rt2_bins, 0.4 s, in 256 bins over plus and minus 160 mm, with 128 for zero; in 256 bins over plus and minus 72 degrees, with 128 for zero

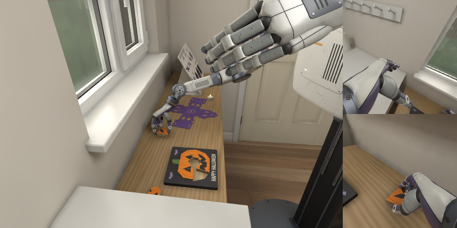R 573 -365 744, 2 42 -91, 100 -2 1, 33, tips 15 12 125, 15 76 126, 6 44 70, -10 41 63, -22 39 56. L 473 170 1268, 38 -66 -65, -89 -44 -8, 96, tips 15 12 123, 21 -106 124, 4 -106 125, -13 -107 122, -28 -104 102. Base. Camera 627 504 1355, -11 -85 -51, -99 15 -5

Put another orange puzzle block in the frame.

0 120 150 154 128 128 116 208 128 128 128 128 128 128 128 128 128 128 128 127 129 129 127 128 128 128 128 128 128 0 128 128 128 128 128 128 128 128 128 128 128 128 128 128 128 128 128 128
